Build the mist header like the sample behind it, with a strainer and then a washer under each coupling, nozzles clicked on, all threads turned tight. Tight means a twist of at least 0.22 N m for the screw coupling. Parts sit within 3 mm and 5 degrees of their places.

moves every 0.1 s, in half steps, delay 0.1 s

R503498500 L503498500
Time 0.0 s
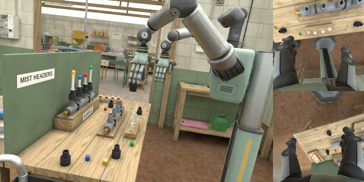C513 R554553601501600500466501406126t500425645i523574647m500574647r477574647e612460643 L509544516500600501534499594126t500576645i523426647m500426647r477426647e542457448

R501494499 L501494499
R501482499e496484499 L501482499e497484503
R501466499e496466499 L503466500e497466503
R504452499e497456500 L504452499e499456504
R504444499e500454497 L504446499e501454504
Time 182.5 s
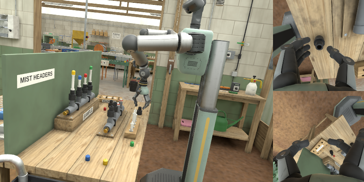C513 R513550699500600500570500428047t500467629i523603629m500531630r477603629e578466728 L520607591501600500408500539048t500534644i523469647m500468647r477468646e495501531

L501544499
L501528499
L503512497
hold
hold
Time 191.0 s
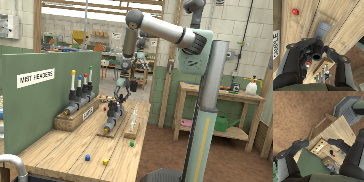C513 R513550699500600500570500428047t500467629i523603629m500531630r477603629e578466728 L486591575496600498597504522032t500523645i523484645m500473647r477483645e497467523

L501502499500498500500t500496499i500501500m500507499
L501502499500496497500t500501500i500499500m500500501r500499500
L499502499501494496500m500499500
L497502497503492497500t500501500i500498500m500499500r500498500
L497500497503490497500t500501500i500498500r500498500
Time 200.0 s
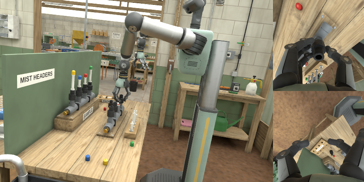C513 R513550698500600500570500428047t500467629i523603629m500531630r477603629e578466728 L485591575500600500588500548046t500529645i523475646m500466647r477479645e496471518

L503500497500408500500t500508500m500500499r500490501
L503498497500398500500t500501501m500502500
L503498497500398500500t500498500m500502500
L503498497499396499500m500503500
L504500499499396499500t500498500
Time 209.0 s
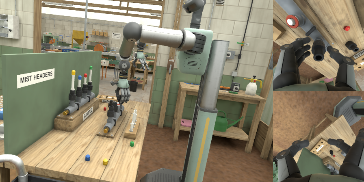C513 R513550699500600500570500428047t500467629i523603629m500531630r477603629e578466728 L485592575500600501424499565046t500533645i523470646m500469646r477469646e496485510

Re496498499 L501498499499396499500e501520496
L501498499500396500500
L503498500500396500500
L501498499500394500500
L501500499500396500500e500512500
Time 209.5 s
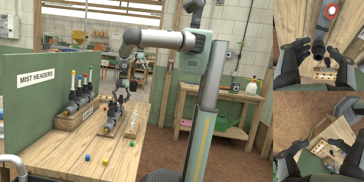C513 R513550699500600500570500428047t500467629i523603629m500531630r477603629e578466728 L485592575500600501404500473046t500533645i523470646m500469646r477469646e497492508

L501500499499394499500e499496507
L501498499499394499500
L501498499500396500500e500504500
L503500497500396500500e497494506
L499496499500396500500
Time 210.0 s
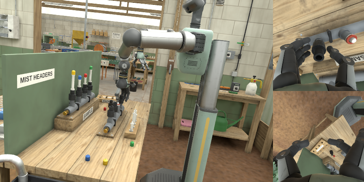C513 R513550699500600500570500428047t500467629i523603629m500531630r477603629e578467728 L485592575500600500470500405046t500533645i523470646m500469646r477469646e496491509

L501498499500398500500e499500504
L503500497500396500500e499492504
L500498497500396500500
L500498497499396499500e501504499
L501500496499394499500e500500503
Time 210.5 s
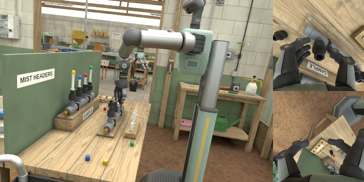C513 R513550699500600500570500428047t500467629i523603629m500531630r477603629e578466728 L485592575500600500562500422046t500533645i523470646m500469646r477469646e497491509

L501500499500396500500
L503500497500402500500e501516496
L503498497500438500500
L501496499500478500500
L501498499
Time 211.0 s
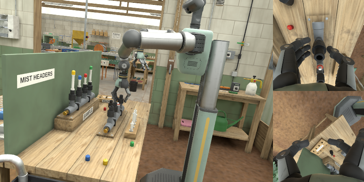C513 R513550699500600500570500428047t500467629i523603629m500531630r477603629e578466728 L485592575500600500597500477046t500533645i523470646m500469646r477469646e497493508

hold
hold
hold
L503498497500504500500t500497500i500503500m500503500r500503500
L504498496500508500500t500494500i500506500m500506500r500506500
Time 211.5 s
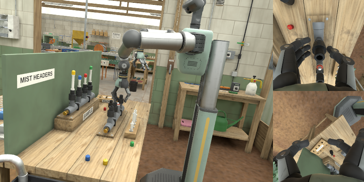C513 R513550699500600500570500428047t500467629i523603629m500531630r477603629e578466728 L485592575500600500597500476045t500533645i523470646m500470646r477469646e497493508

L506498497501514501500t500490500i500509500m500510500r500509500
L506498497501518501500t500489500i500511500m500511500r500511500
L506498494500526500500t500498500i500500501m500501500r500501500
L506500494500538500500t500486495i500504498m500508497r500504498
L504500493500564500500t500473488i500510496m500517494r500510496e499484504
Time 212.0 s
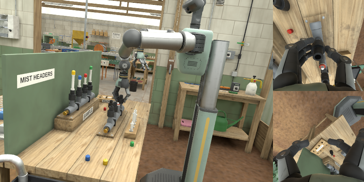C513 R513550699500600500570500428047t500467629i523603629m500531630r477603629e578466728 L486592574500600500589500455034t500525645i523478646m500473647r477478646e497492508

L503500494500590500500t500467483i500516494m500522492r500515494e497480508
L499498496500602500500t500473486i500511496r500511496
L497498497503604500500t500471485i500513496m500531490r500509498e500478508
L496498499503604500500t500470484i500514495m500533489
L497498500500604500500
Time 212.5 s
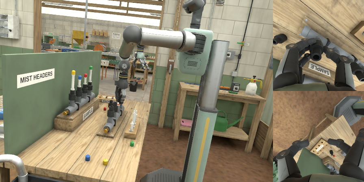C513 R513550698500600500570500428047t500467629i523603629m500531630r477603629e578466728 L485592574500600501519501402031t500520643i523485644m500471647r477489643e497486508

L497498500499606501500
L497498500500604500500e497476520
L500498500500604500500
L500498500501606501500
L500498500501604501500e498474521
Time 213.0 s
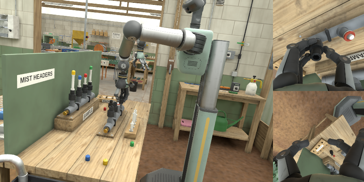C513 R513550699500600500570500428047t500467629i523603629m500531630r477603629e578466728 L484592574500600501428501430031t500520643i523486644m500471647r477489643e496481512

L501498501499604501500i500511496m500533488r500507497
L501498501499606501500
L503498500501604501500e501476521
L503498500501606501500
L503498500501606501500e500494511
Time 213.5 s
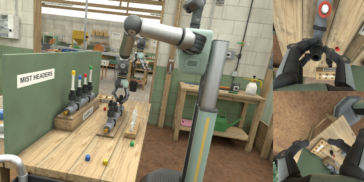C513 R513550699500600500570500428047t500467629i523603629m500531630r477603629e578466728 L484592575500600501402500521031t500520643i523486644m500471647r477489643e496473518

L504498499501604501500e499506504
L504498499501604501500e499508499
L506498497501606501500t500470485m500534488r500504499
L506498497501606501500r500501500e500498503
L504498496501610501500i500513495r500496502
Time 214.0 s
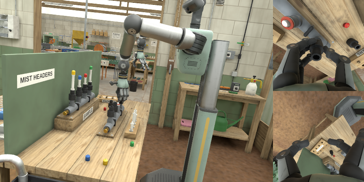C513 R513550699500600500570500428047t500467629i523603629m500531630r477603629e578466728 L485592576500600500461500592030t500519643i523484645m500472647r477497640e496474519

L504498496501610501500i500515494m500534487r500493503e500500500
L503500494503608503500e500504497
L503500494503610500500e500502494
L501500493501612501500i500517493r500492504e500500497
L499500496503610503500t500472486m500532488r500501500
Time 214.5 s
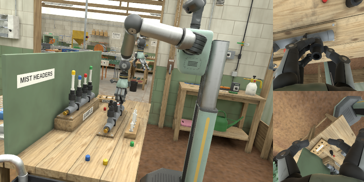C513 R513550698500600500570500428047t500467629i523603629m500531630r477603629e578466728 L486592576500600500556500583030t500519643i523483645m500472647r477492643e496473518

L500502494503608500500t500471485i500516493r500506497
L501500493501602499500i500514494m500533487r500503498
L501500496500568500500i500515494r500498501
Li500513495m500534487r500494503
Li500514495r500491504
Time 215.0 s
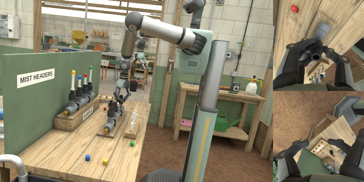C513 R513550699500600500570500428047t500467629i523603629m500531630r477603629e578466728 L486592575500600500595500531030t500519643i523484644m500472647r477500639e496470521

hold
Lt500477490i500511496m500526491r500493503
L497500497t500492497i500504499m500509498r500498501
L496500496501504499500t500501500i500500499m500500501r500499500
L493500496503502500500i500499500m500499500
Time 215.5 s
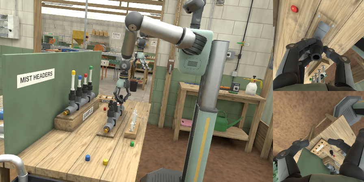C513 R513550699500600500570500428047t500467629i523603629m500531630r477603629e578466728 L486592575500600500595500531032t500521644i523483645m500471647r477500639e496470520

L493500496501500501500
L493496496t500500499i500499500m500499499r500497501
L493490496499498501500t500501500i500497501m500497500r500494502
L493470496t500506500i500490501m500494500r500482505
L496448499500496500500t500510501i500486502m500493500r500470507
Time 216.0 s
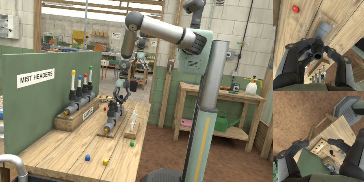C513 R513550699500600500570500428047t500467629i523603629m500531630r477603629e578466728 L485590575500600500595500532041t500527644i523480645m500468647r477496640e497468519

L497428500500482500500t500510500i500489501m500496499r500464506
L499424501500464500500t500506500m500499499r500480503
L494440514500438500500t500502500m500502499r500493501
L488462525499416499500t500499501i500499501m500503500r500502501e498498513
L483484537499406499500m500503500e491514528
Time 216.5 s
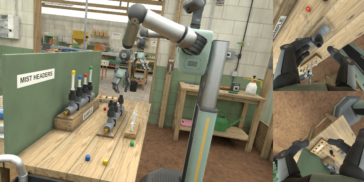C513 R513550698500600500570500428047t500467629i523603629m500531630r477603629e578466728 L483574578500600501572500569051t500534645i523469646m500465646r477467646e499461517

L478496546500404500500t500499500m500503500e488524537
L477508548499404501500
L477514551500404500500
L477520551500406500500
L477526551500404500500
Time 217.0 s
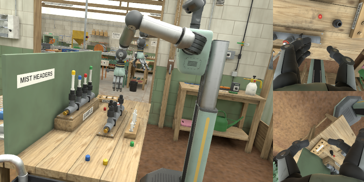C513 R513550699500600500570500428047t500467629i523603629m500531630r477603629e578466728 L476576592501600501490500599048t500533645i523469647m500468646r477469647e496470528

L477532551499404501500
L477536548499404501500
L480540545500404500500
L481542541501406501500
L483546537499404501500
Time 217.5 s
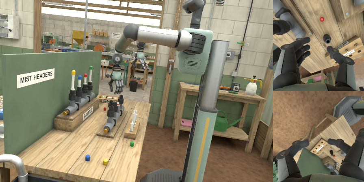C513 R513550699500600500570500428047t500467629i523603629m500531630r477603629e578466728 L470587605501600501415500553048t500533645i523469647m500468646r477469647e495486541

L486548531499406501500
L490546524501416501500
L494538514501432501500
L500522506500460500500
L501506499500486500500
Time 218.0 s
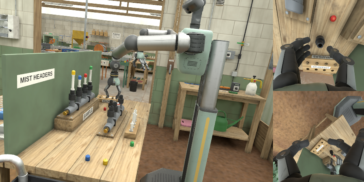C513 R513550699500600500570500428047t500467629i523603629m500531630r477603629e578466728 L467598611501600500401501488047t500533645i523469647m500468646r477469647e497499549

hold
hold
hold
hold
L497520506
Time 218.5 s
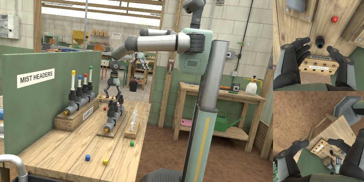C513 R513550699500600500570500428047t500467629i523603629m500531630r477603629e578466728 L467598610500600500401500487047t500533645i523469647m500468646r477469647e497499549

L491542511
L494558508499502501500
L500560503
L503546497
L503528497
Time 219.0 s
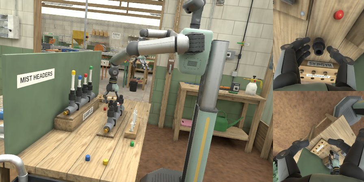C513 R513550699500600500570500428047t500467629i523603629m500531630r477603629e578466728 L465612613500600500401500488047t500533645i523469647m500468646r477469647e501507557

L501512496
hold
hold
hold
hold
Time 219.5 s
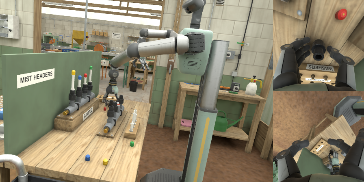C513 R513550699500600500570500428047t500467629i523603629m500531630r477603629e578466728 L465614612500600500401500488047t500533645i523469647m500468646r477469647e501508557

hold
L504496496
hold
hold
hold
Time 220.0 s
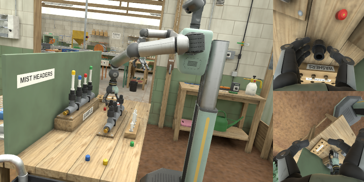C513 R513550699500600500570500428047t500467629i523603629m500531630r477603629e578466728 L465614612500600500401500488047t500533645i523469647m500468646r477469647e501508557

L503498497500498500500t500497500i500504500m500503500r500504500
L503498497500496500500t500493500i500508500m500507500r500507500
Lt500490500i500506500m500510500r500505500
L503498497501496501500t500495500i500506500m500505500r500506500
Lt500495500i500505500m500505500r500506500
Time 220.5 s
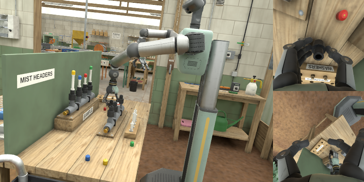C513 R513550699500600500570500428047t500467629i523603629m500531630r477603629e578466728 L466614612499600500401499485035t500527645i523476647m500474647r477475647e501508556

L500498497500498500500t500488496i500507498m500507498r500507498
L501498499500496500500t500474489i500513495m500514495r500513495
L503494497500492500500t500465482i500517493m500521493r500517493
L500474492500478500500t500471485i500513495m500524492r500512495
L496450482501458499500t500474488i500514495m500530490r500508498
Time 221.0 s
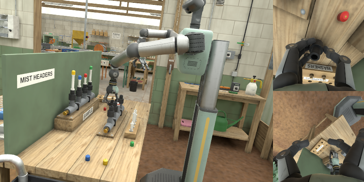C513 R513550699500600500570500428047t500467629i523603629m500531630r477603629e578466728 L465612612500600500403499476031t500519642i523483644m500470647r477489642e500508555

L492432460501434499500t500477490r500503500e478466449
L488426436500416497500t500478491i500513496m500530490r500502500e475446432
L492430421500410497500t500479492i500512497m500529491r500501500e477432422
L499436414500412497500t500481492i500510497m500527491r500500501e482436416
L508442408500414497500t500482493i500508497m500522494r500499501e490454407
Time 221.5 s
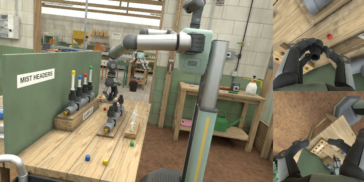C513 R513550698500600500570500428047t500467629i523603629m500531630r477603629e578466728 L463594595500600501444501417031t500520643i523484645m500471647r477490643e494493534

L514448408501416499500t500485494i500507497m500518495r500497501e497456402
Re496498499 L522452408501418499500t500487496i500505498m500517496e507458404
L529454410501416499500t500489497r500496501e514458403
L539460411501414499500t500490497i500505498m500522494e521468404
L545462411501414499500t500490497i500504499m500521494e528470405
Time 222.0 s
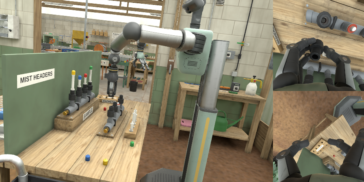C513 R513550699500600500570500428047t500467629i523603629m500531630r477603629e578466728 L470581571499600504520504402032t500521644i523484645m500471647r477487644e497482506

L553468414501410499500t500490497i500503499m500520494e533482408
L557476418501408499500t500490497m500517495e538476415
L550486434500416500500t500491497i500502500m500516496e532480438
L537494452500428500500i500501500e523496458
L521500476500458500500t500492497r500499500
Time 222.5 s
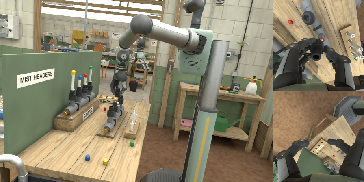C513 R513550698500600500570500428047t500467629i523603629m500531630r477603629e578466728 L483576553496600503583505444032t500522644i523484645m500472647r477486644e506477485

L509500492500484500500
Lt500494498i500499500r500497501
Lt500495499m500514496r500497501
L501502499
L501526501497500500500t500493498m500514496r500499500
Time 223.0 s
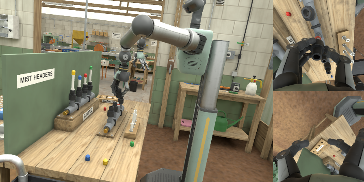C513 R513550699500600500570500428047t500467629i523603629m500531630r477603629e578466728 L483576552496600503587505451033t500524645i523484645m500473647r477483645e507478484

L500548503493500501500t500492497
L500546503t500491497r500501500
L501532501t500490497i500502500m500514496r500502500
L501520499t500488497m500515496r500503500
L503514497t500488496i500503499m500516496
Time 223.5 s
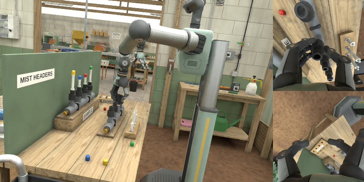C513 R513550699500600500570500428047t500467629i523603629m500531630r477603629e578466728 L483586552495600500587504450032t500523645i523484645m500473647r477484645e504483489

L503512497
L501512496t500489497i500502500m500515497
L500512497t500491497i500501500m500514496r500499500
L501512499
L503508500t500493498i500501500m500512497r500498500
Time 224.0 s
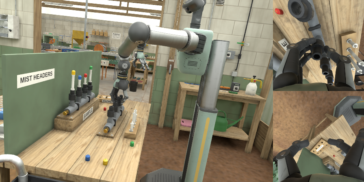C513 R513550699500600500570500428047t500467629i523603629m500531630r477603629e578466728 L483590552495600500587504450032t500523645i523484646m500473647r477485645e504486489

hold
Lt500491498m500515496
Lt500490497i500501499m500516496r500501500
L503502500500504500500t500489497i500502499e497494506
L504502499500524500500
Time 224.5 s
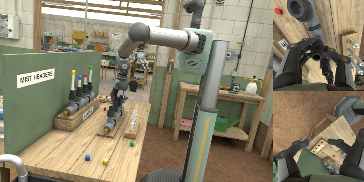C513 R513550698500600500570500428047t500467629i523603629m500531630r477603629e578466728 L483590552495600500586504449032t500523645i523484645m500473647r477485645e504485489

L503502497501548499500
L500502497501576499500t500490497
L500502497503596500500m500514497e501488501
L500502497503604500500t500491498i500501500m500515496
L499502499503606500500
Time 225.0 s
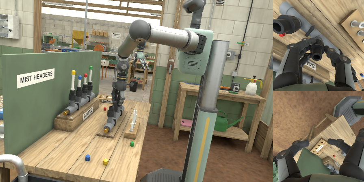C513 R513550698500600500570500428047t500467629i523603629m500531630r477603629e578466728 L482590552497600504532505405032t500523645i523484645m500473647r477485645e505482488

L499502499500606500500t500492498e496484510
L499502499500608500500m500514496
L497502500501606499500m500512497r500499500
L499502501503606500500t500493498i500501500e493482521
L499502501503606500500i500501500e493488518
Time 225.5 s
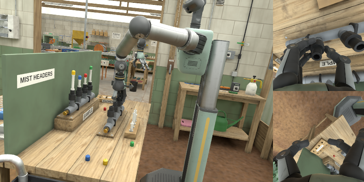C513 R513550699500600500570500428047t500467629i523603629m500531630r477603629e578466728 L481590552502600505438505421032t500523645i523484646m500473647r477485645e503477491

L499502501503608500500m500514496e493502515
L500502503501608499500
L500502503500608500500t500492498m500516496e490502521
L500502503501606501500r500501500
L501502504503606500500t500491498
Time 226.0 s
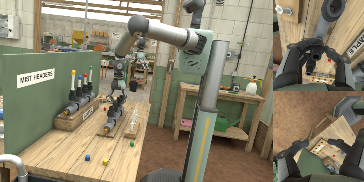C513 R513550698500600500570500428047t500467629i523603629m500531630r477603629e578466728 L481590553506600501401505510032t500523645i523484646m500473647r477484645e502477495

L503502503501606499500t500492498i500502499m500515496e491504520
L503502503501608499500m500513497
L503502503503606500500e493500521
L506502503503610500500t500494499i500501500m500513497r500499500e494500517
L507502501503608500500
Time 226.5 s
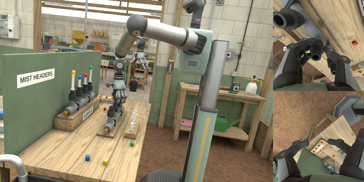C513 R513550698500600500570500428047t500467629i523603629m500531630r477603629e578466728 L482591554505600496454506589033t500522645i523484646m500472647r477485645e500476500

L506502500503606500500t500495499m500513497e497504508
L506502500500608500500
L507502499500606500500t500496499m500512497e499504501
L506502497503608500500i500501500r500499500e501512493
L506502497503608500500e503520486
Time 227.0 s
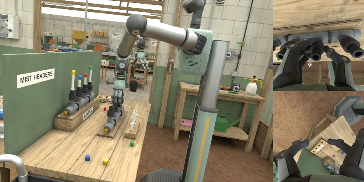C513 R513550699500600500570500428047t500467629i523603629m500531630r477603629e578466728 L483591553500600494549505587033t500522645i523483646m500472647r477484645e500476500

L506502497501606499500m500513497
L504502496501600499500m500515496
L504502499501562499500t500494498m500516496
L503502500500524500500r500501500
Lt500493498i500501499m500516496
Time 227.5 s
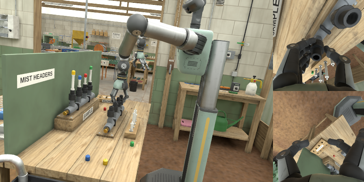C513 R513550698500600500570500428047t500467629i523603629m500531630r477603629e578466728 L483591553497600495592505538033t500523645i523484646m500472647r477483645e500475498

Lt500492498i500502499
Lt500494499m500513497r500501500
L501502499503498497500t500498499i500500501m500504499r500500499
L500502500504494496500t500501500i500499500m500499500r500499500
L499502499506494497500r500498500
